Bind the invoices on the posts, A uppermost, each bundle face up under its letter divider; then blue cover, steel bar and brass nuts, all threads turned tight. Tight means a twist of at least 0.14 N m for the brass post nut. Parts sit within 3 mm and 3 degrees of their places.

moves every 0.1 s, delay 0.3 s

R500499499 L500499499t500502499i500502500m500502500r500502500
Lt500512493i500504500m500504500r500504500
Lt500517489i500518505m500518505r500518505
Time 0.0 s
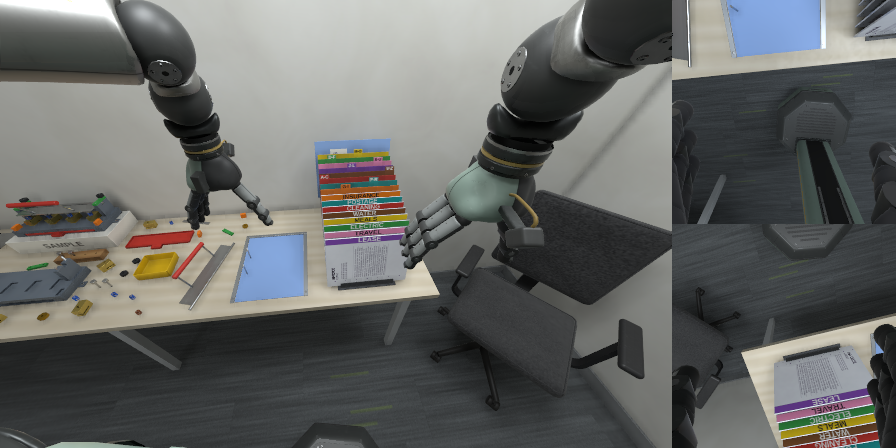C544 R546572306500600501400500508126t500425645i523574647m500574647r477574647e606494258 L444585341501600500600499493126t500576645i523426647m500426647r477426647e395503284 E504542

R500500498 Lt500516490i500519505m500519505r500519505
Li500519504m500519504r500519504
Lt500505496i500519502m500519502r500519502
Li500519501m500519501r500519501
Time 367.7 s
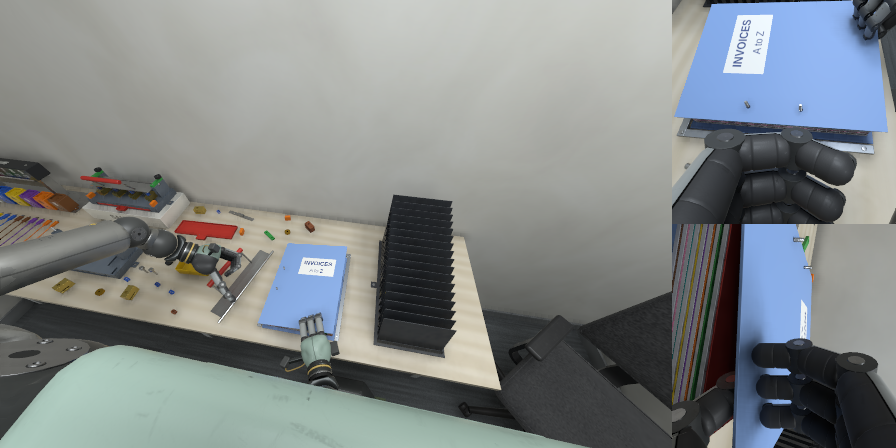C551 R481682305480532592480406528000t500477644i523489630m500489628r477489626e561643204 L426666337577563501490514402055t500594633i523522598m500522598r477522598e362574272 E510550

R500499498t500499500
R500499495
R499499490t500499500i500503502m500503502r500503502
R498499483t500497500i500516509m500514509r500515510
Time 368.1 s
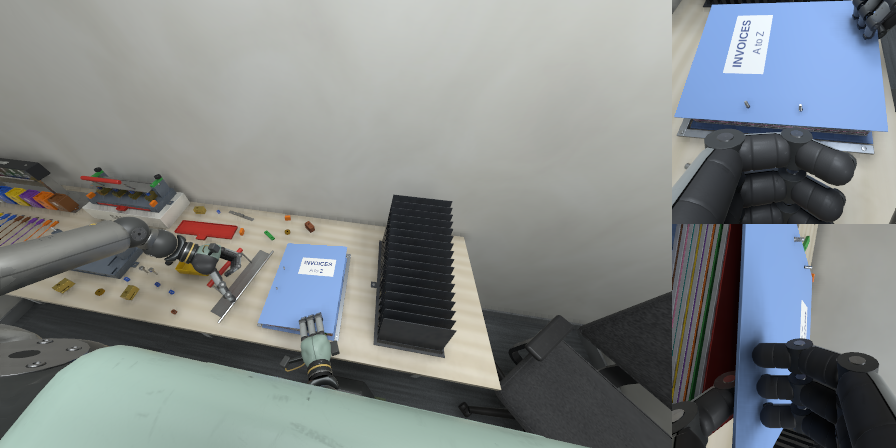C551 R481682305480532592480406529000t500474644i523490630m500490629r477489626e561643204 L426666337577563501490514402055t500594633i523522598m500522598r477522598e362574272 E510550

R497498476t500497500i500516509m500514509r500514510e499498490
R496498474i500511506
R496498474t500499500i500503502
R498498480
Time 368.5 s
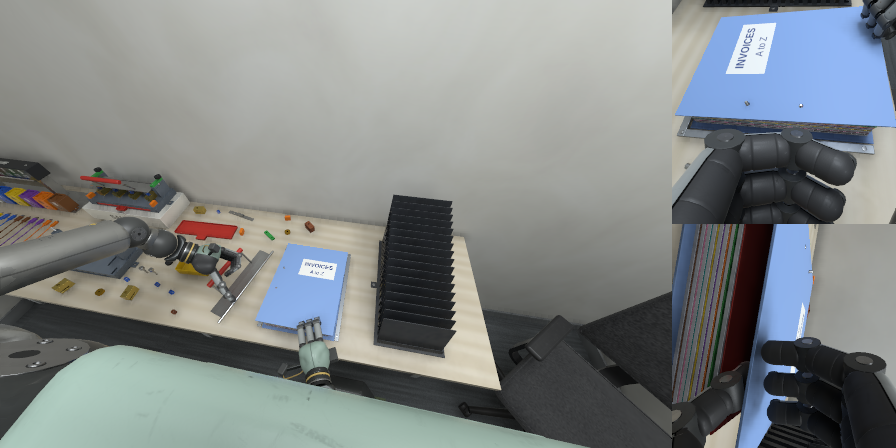C551 R480682300479532592480406529008t500472644i523499635m500497634r477497632e560642202 L426666337577563501490514402055t500594633i523522598m500522598r477522598e362574272 E510550

R499499487i500504502m500506503r500505504
Rt500501500i500511505m500512506r500512507
Rt500502500i500514506m500514507r500514508
Rt500503500i500513505m500513505r500513506
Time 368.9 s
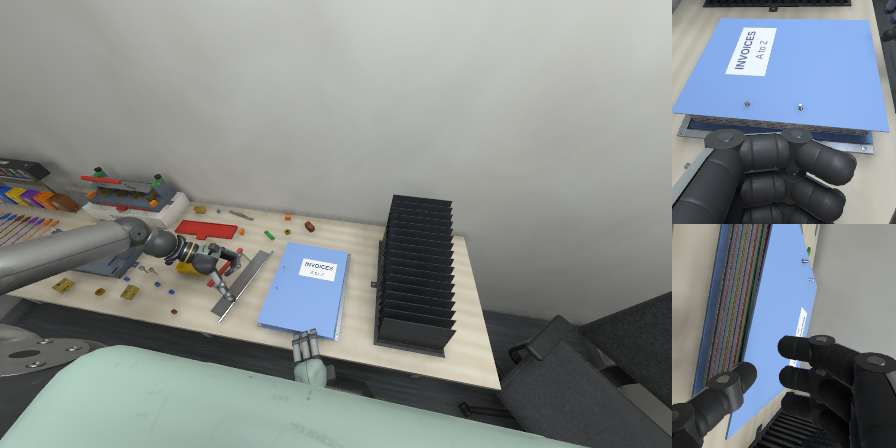C551 R479682291480532592480406528017t500470644i523505639m500504638r477504636e560641197 L426665337577563502490514402055t500594633i523522598m500522598r477522598e362574273 E510550

Ri500509503m500509504r500509504
Rt500503500r500506502
Ri500503501m500503501
L503499501
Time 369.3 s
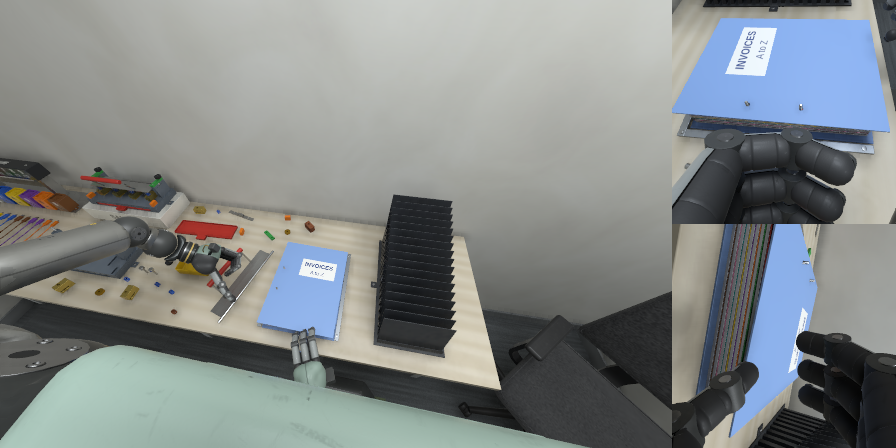C551 R479682290480532592480406528030t500472645i523520645m500519645r477519645e560640196 L426666337577563501490514402055t500594633i523522598m500522598r477522598e362574273 E510550

L512502511503500502500
Rr500501500 L523506522507501503500e508512513
R501499499 L532508530509501504500
L536509535510501505500
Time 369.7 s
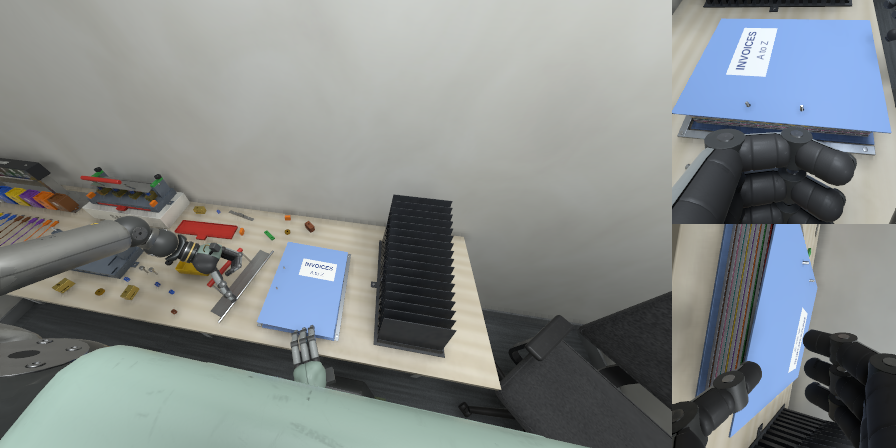C551 R479682290480532592480406528032t500474645i523523647m500523647r477523646e560640196 L427666338577564502490515402055t500594633i523522598m500522598r477522598e362574273 E510550

L537510536511501505500
L537510535511500505500
L534511531510500505500
L530511526509501504500
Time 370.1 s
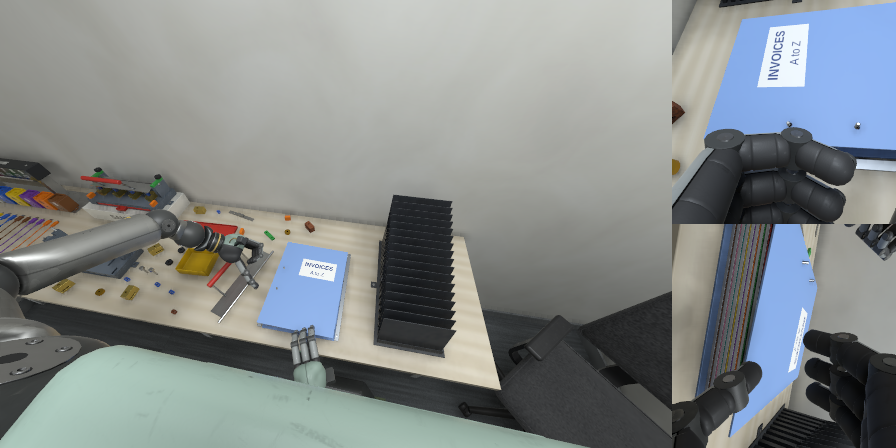C551 R479682290480532592480406528032t500474645i523523647m500523647r477524646e560640196 L441670352573567509487528405055t500594633i523522598m500522598r477522598e367582280 E510550

L521513514
L511514503
L504510498
L500504498
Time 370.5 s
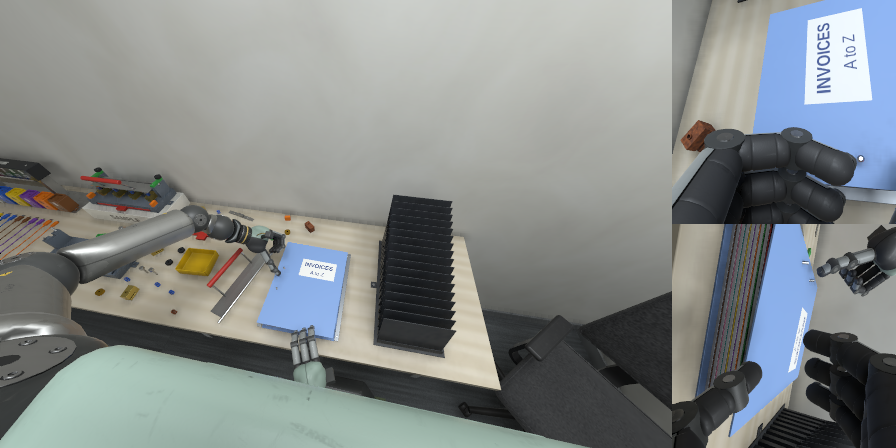C551 R478682290480532592480406528032t500474645i523523647m500523647r477524646e560640196 L455676365570569518484540410055t500594633i523522598m500522598r477522598e376591289 E510550

hold
L500501499
L501499500
L502499499
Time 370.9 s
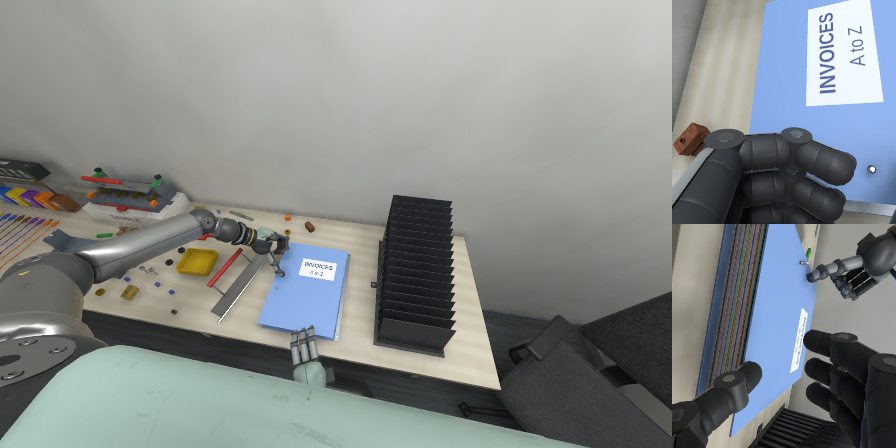C551 R478682290480532592480406528032t500474645i523523647m500523647r477524646e560640196 L456680366569570518484539409055t500594633i523522598m500522598r477522598e379594291 E510550

L503499498
hold
L501499497
L500499497
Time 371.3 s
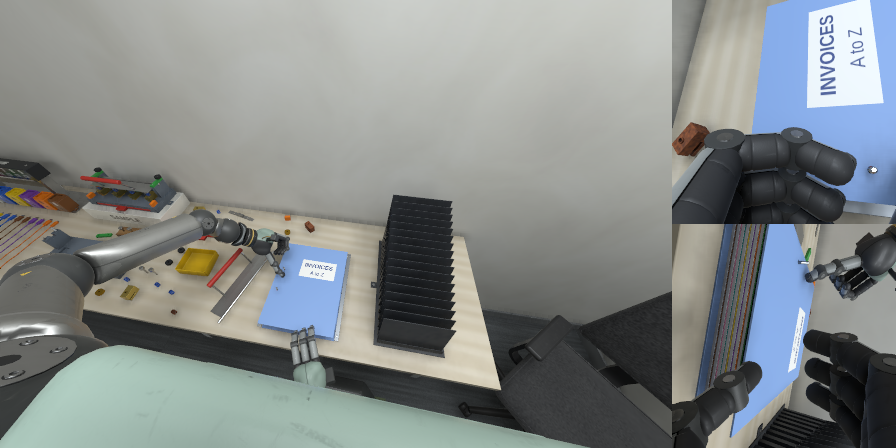C551 R478682290480532592480406528032t500474645i523523647m500523647r477524646e560640196 L456680366569570518484540410055t500594633i523522598m500522598r477522598e379595291 E510550

L499499499
L500499501
L501499502
L501500501
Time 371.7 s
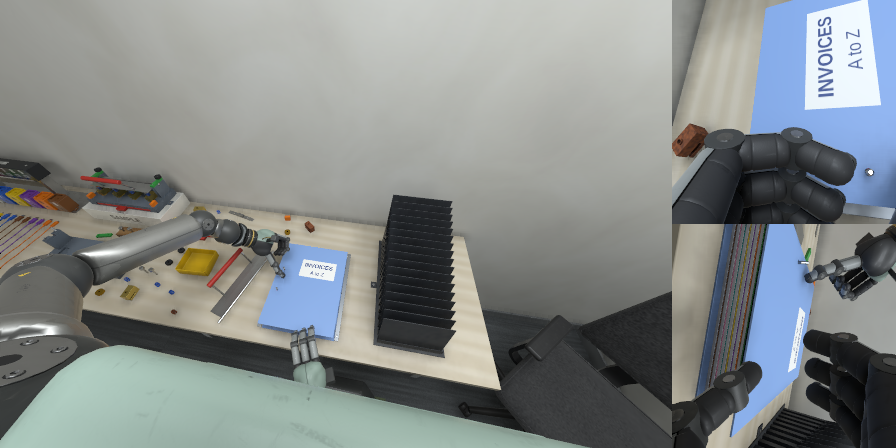C551 R478682290480532592480406528032t500474645i523523647m500523647r477524646e560640196 L456680365569570518484540410055t500594633i523522598m500522598r477522598e378595290 E510550

L500499499
L498497498
L496490499
L493483498
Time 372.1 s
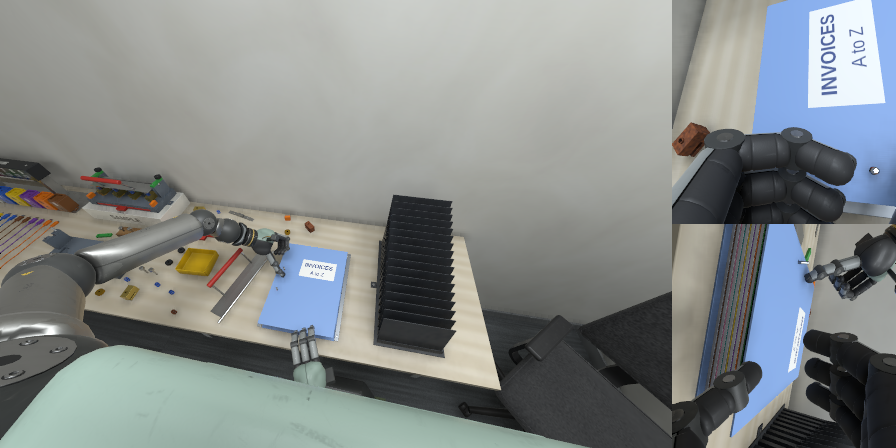C551 R478682290480532592480406528032t500474645i523523647m500523647r477524646e560640196 L456680366569570518484540410055t500594633i523522598m500522598r477522598e379595291 E510550

L485481488497499499500
L475483476493499497500
L468486467491499496500e479478482
L465487463490499495500e479475479
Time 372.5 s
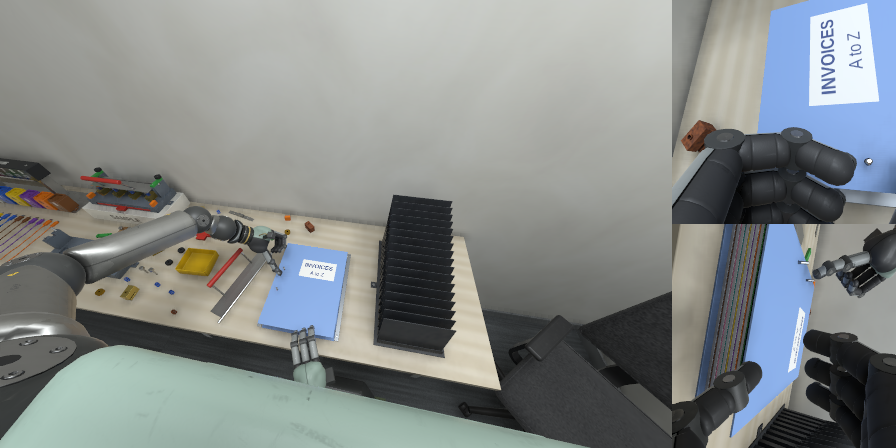C551 R478682290480532592480406528032t500474645i523523647m500523647r477524646e560640195 L453675365569570518485539409055t500594633i523522598m500522598r477522598e377593290 E510550

L466488462490499495500
L466489461489500495500
L469490466490500496500
L475491472492500496500
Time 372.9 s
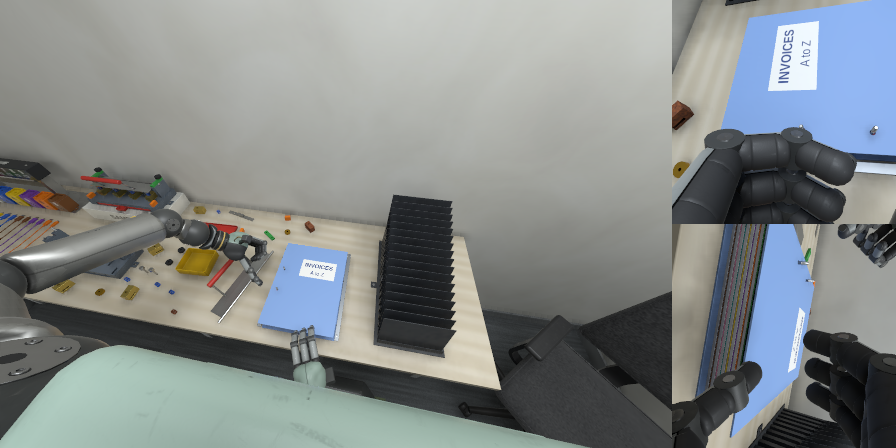C551 R479682290480532592480406528032t500474645i523523647m500523647r477524646e560640196 L439670351573567510488527404055t500594633i523522598m500522598r477522598e368583281 E510550

L486494483495500498500
hold
hold
hold
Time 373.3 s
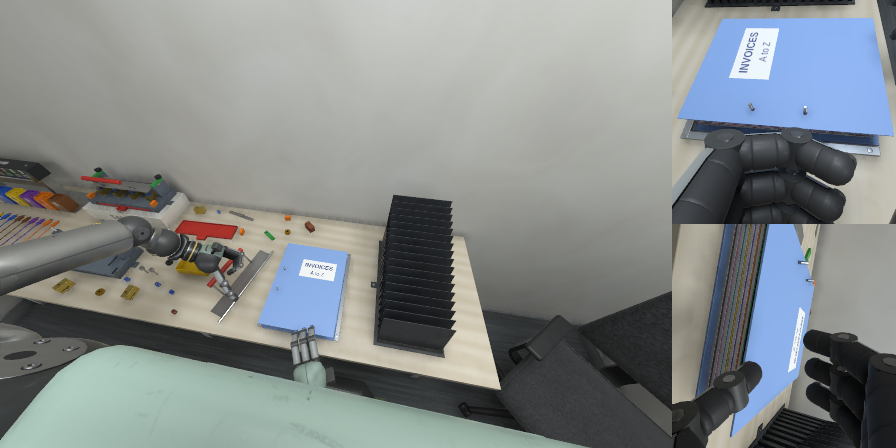C551 R479682290480532592480406528032t500474645i523523647m500523647r477524646e560640196 L427666337577564502490515402055t500594633i523522598m500522598r477522598e362574274 E510550

hold
hold
R506494497501499498500 L501492498
R513487496502497496500 L501485499
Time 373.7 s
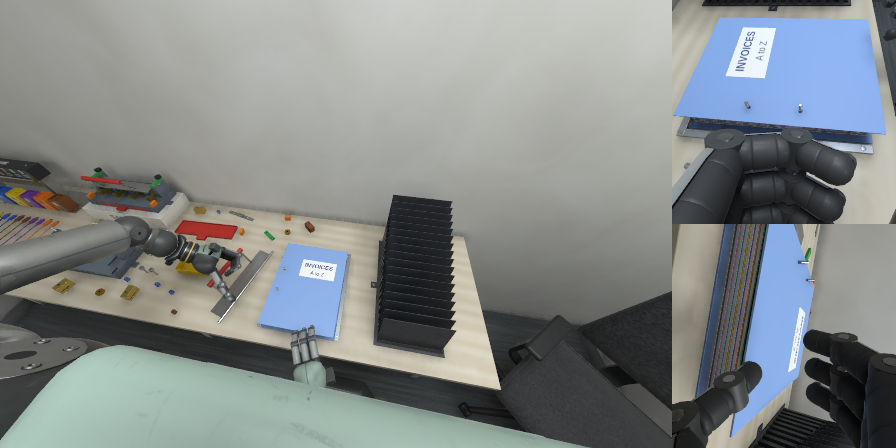C551 R479682290480532592480406528032t500474645i523523647m500523647r477524646e560640196 L426666337577564501490514401055t500594633i523522598m500522598r477522598e362574273 E510550

R524478495503494495500 L501481499
R533471494504492493500 L501482499
R537466493505491491500e552491502 L501489499
R539463493506491490500e555487504
R539464493506491490500
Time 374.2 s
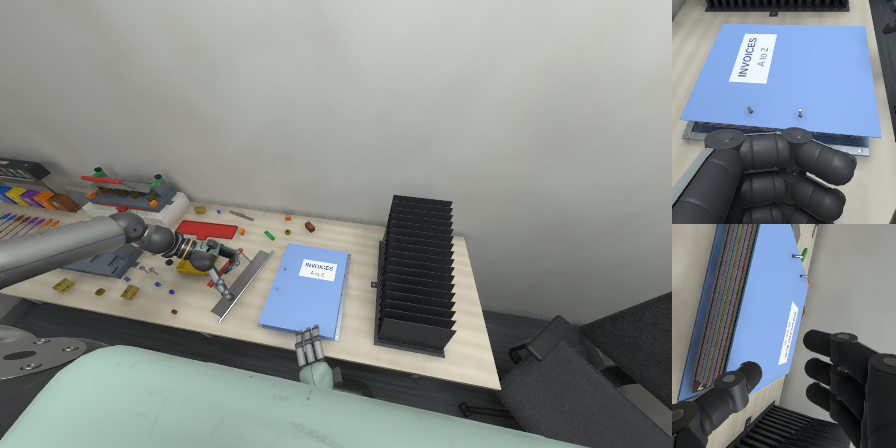C551 R484676289477531592474407525032t500474645i523523647m500523647r477524646e569639195 L427661337577564501490514401055t500594633i523522598m500522598r477522598e361571272 E510550

R540466493506491491500
R543473492506492492500
R546481491506492492500
R550488490505492492500
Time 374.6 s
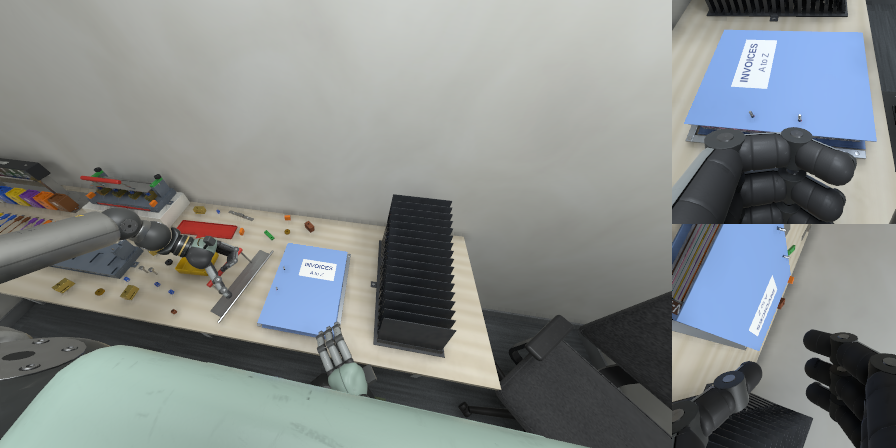C551 R500660286468528590458410513032t500474645i523523647m500524647r477524646e593633196 L426658337577564501490514401055t500594633i523522598m500522598r477522598e360569271 E510550

R553492490505493493500
R554493490505493493500
R553494490505493493500
R554494490505493492500
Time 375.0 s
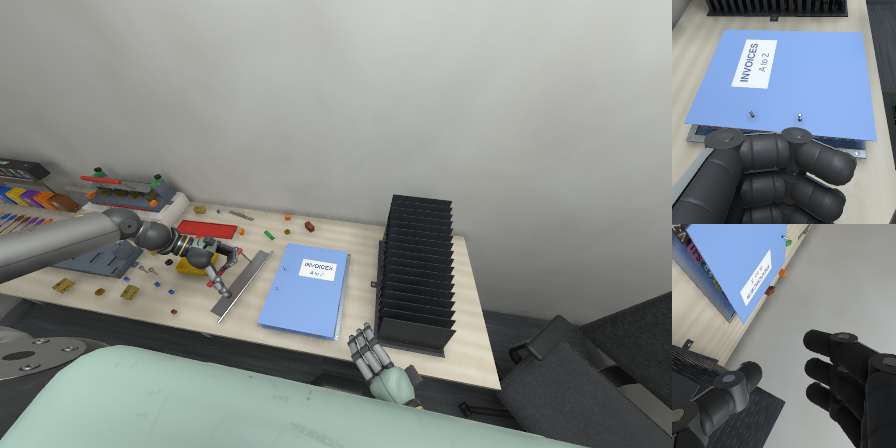C551 R520651282460526588445416500032t500474645i523523647m500524647r477524646e618615198 L426658337577564501490514401055t500594633i523522598m500522598r477522598e360569271 E510550

R553495490504493492500
R553495490504493493500
R552494490505493493500
R551494491505494493500
